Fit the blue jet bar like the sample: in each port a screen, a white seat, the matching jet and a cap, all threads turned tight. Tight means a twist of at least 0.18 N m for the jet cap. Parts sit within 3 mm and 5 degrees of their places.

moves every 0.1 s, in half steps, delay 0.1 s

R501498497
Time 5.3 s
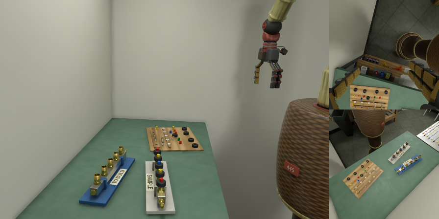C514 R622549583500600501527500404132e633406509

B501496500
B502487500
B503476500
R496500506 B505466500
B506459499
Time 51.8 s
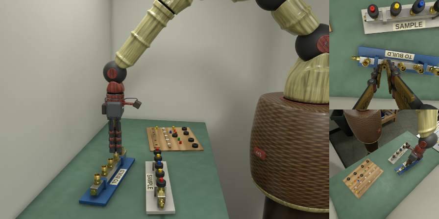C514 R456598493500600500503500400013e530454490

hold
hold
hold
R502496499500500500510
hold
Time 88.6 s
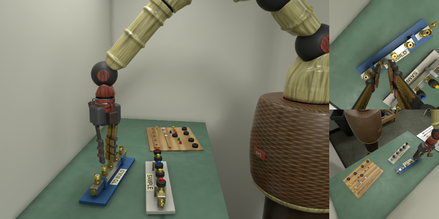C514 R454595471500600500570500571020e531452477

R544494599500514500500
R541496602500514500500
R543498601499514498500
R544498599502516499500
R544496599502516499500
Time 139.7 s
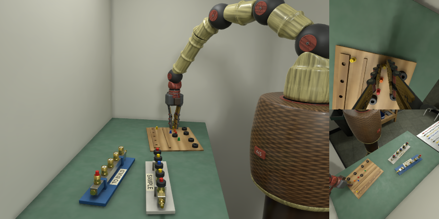C514 R515615625500600500592500538013e562472567

hold
hold
R504496498501500502497
hold
hold
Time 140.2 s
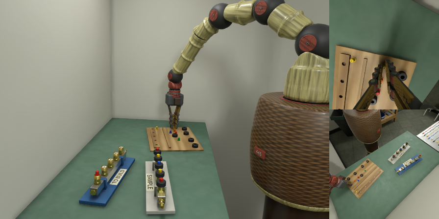C514 R515615625500600500592500538008e562472567

hold
hold
hold
R501472497
R500446496500498500500
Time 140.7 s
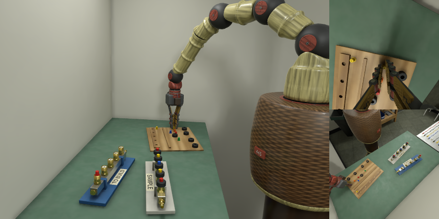C514 R515615625500600500592500538008e562472567

R497418486500496500500
R492410469500494500500
R480416445500494500500
R473434423499494498500
R465458408499494498500
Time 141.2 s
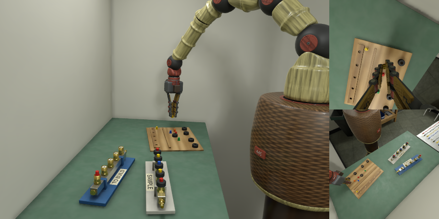C514 R512595616499600500591500542008e563455560

R463476403500492500500
R463490398498492501500
R463492398498494501500
R465496398497494499500
R463496398498492501500
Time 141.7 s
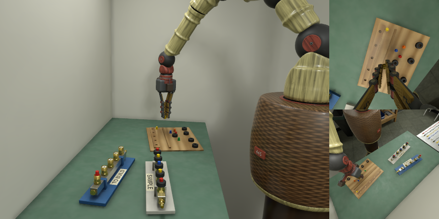C514 R501591590500600501588500548008e557445545

R463496398498492501500
R463496398500494500500
R463496398500494500500
R463496398498494501500
R464496400498492501500
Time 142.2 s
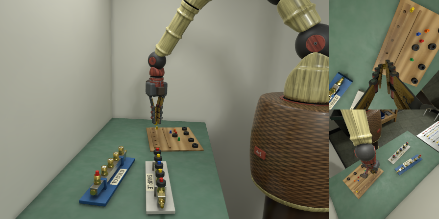C514 R490591562500600501585499553008e550442530

R466496400498492501500
R463496398498494501500
R463496398498494501500
R463496398498492501500
R463496398498492501500
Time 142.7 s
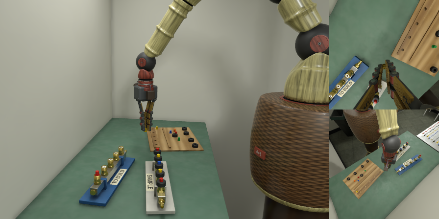C514 R478591532500600500580500559008e543441512

R463496398498494501500
R463496398498494501500
R463496398500494500500
R463496398500494500500
R461496399499492503500
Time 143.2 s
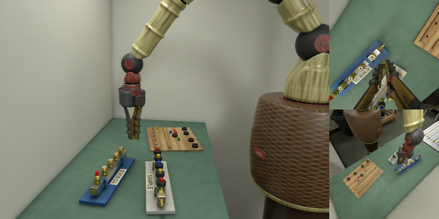C514 R469591507501600501577499564008e539443499

R464498400498492501500
R464496400498494501500
R464496400498494501500
R463496403499492503500
R466500406498492501500
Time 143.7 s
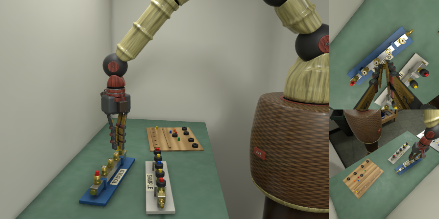C514 R457591477500600501572499569008e533448481

R471504419498494501500
R477510438498494501500
R488518464499494503500
R496518484499496503500
R502510499
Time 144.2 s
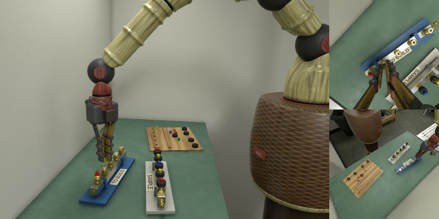C514 R452594463500600501568499573008e530454473

R501500502
hold
hold
Re484510498
hold
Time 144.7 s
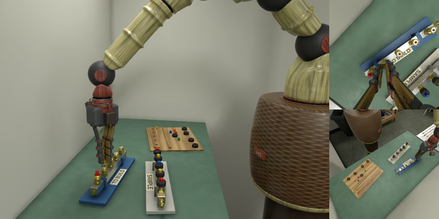C514 R452595463500600500568500573008e530455473

hold
hold
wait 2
R503496503
hold
hold
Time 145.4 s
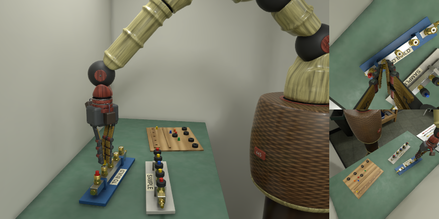C514 R452595463500600500568500573008e529455473

hold
R501498502
R501502502
R503504501
R502506499
R502504499
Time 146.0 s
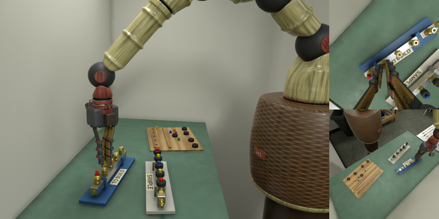C514 R451597463500600500568500573008e529456473

R503504501
hold
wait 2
R503498501500500500512
hold
hold
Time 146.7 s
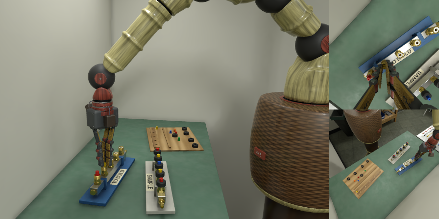C514 R451598463500600500568500573008e529457473

hold
hold
hold
hold
hold
R505474507
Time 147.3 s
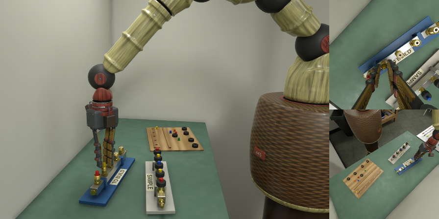C514 R451598463500600500568500573020e529457473

R509456518
R522460549500510500500
R538484582499520498500
R542496599499524498500
R541496602500526500500
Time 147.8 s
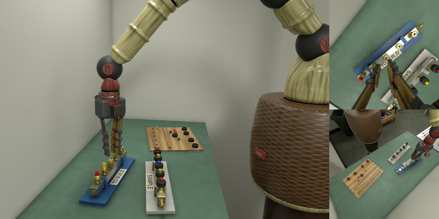C514 R457592476500600500575500566020e532450479

R542496599500526500500
R544496599502526499500
R544496599502526499500
R544496599502524499500
R544498599502524499500
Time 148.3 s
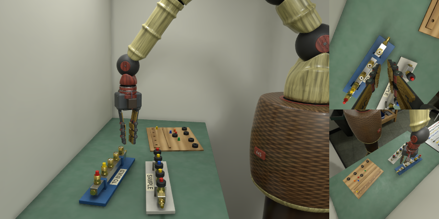C514 R468592503500600499589500546020e537444494

R542496597502526499500
R545496596502526499500
R544496597502524499500
R544496597502524499500
R544496599502526499500
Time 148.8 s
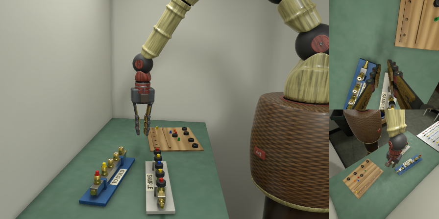C514 R479592531500600499597500524020e542441510

R544496599502526499500
R544496597502524499500
R542496597502524499500
R542496597502526499500
R544496599502526499500
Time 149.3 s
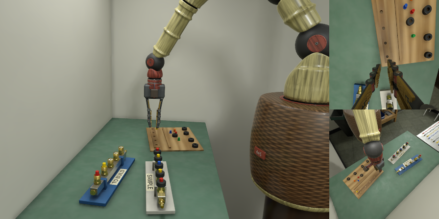C514 R490592558500600499600500501020e548441526

R544496599502524499500
R544496597502524499500
R544500597502526499500
R544506597502526499500
R541512596503526501500
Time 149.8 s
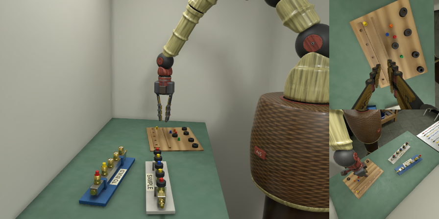C514 R502593585500600499597499477020e555444541

R538524588503524501500
R536538578502524499500
R527550556502526499500
R515552533503526501500
R507542512503520501500
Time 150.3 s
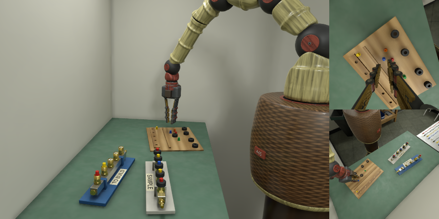C514 R510603606500600499589499454020e559454555

R504528500502514499500
hold
R502500499501502502500
hold
hold
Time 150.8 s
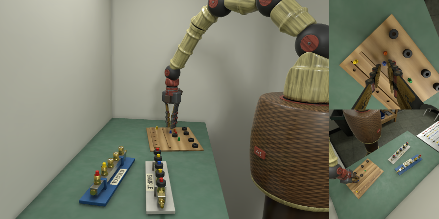C514 R510608607500600500584500446020e558460557

hold
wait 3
R503496497
R502496495
hold
hold
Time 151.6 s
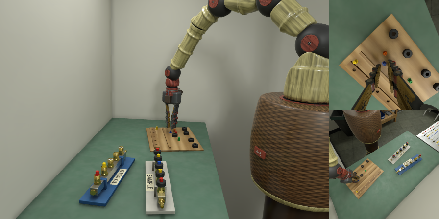C514 R510609607500600500585500447020e558460557

hold
R502506499
R503518501
R504522500
R504520498
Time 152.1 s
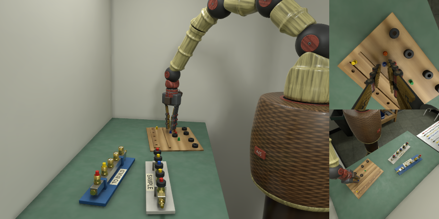C514 R510611607500600500585500447020e558462557

R503514497
R503508497
R502502499
hold
hold
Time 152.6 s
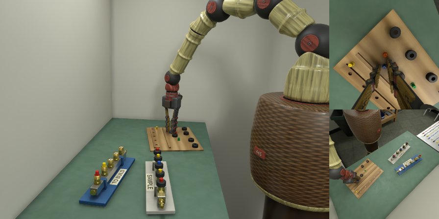C514 R510615607500600500585500447020e557465558

R504496498500500500488
hold
hold
hold
hold
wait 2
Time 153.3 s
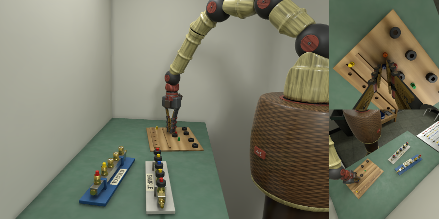C514 R510615607500600500585500447009e557465558

hold
hold
R501496497500500500497
hold
hold
hold
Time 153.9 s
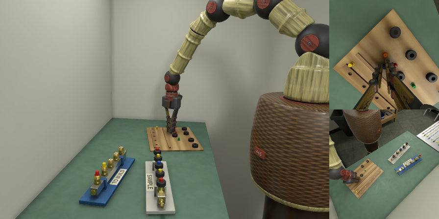C514 R510615607500600500585500447008e557465558

hold
hold
hold
R504472498
R501446497
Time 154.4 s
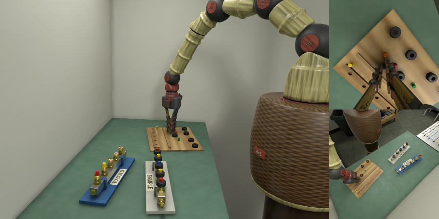C514 R510615607500600500585500447008e557465558

R495418487500504500500
R491408467500510500500
R477416444500512500500
R468436422499512498500
R462460407499510498500
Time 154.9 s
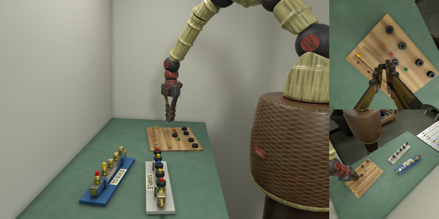C514 R507595598500600500581500441008e558447548

R458478403500510500500
R459490398498512501500
R459494398498512501500
R459496400498510501500
R459496398498510501500
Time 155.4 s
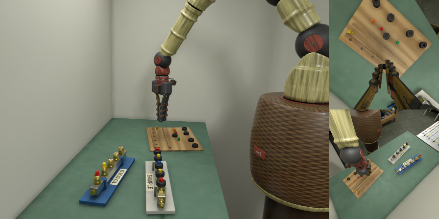C514 R496591574500600501575500434008e553442535

R459496398500510500500
R459496398500512500500
R459496400498512501500
R459496400498510501500
R459496400498510501500
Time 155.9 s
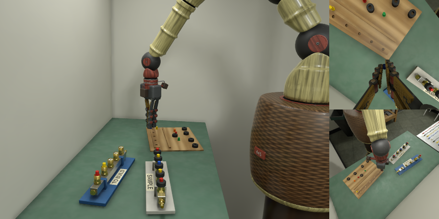C514 R484591547500600501568500426008e546441520

R459496400498510501500
R458496401498510501500
R457496399498512501500
R457496399498512501500
R459498398498510501500
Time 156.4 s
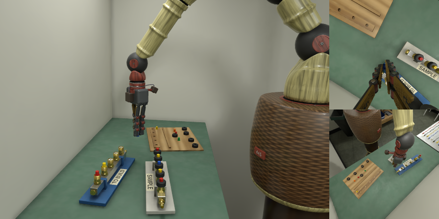C514 R472591520501600500560500420008e540442505

R459498400501510502500
R459496400501512502500
R460496402498512501500
R462498407498510501500
R468504420498510501500
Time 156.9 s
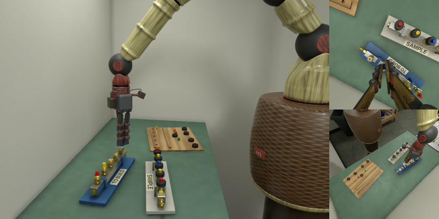C514 R460591492501600501551500414008e534447489

R474510437499510503500
R487518462499508503500
R496518484498506501500
R501510497
hold
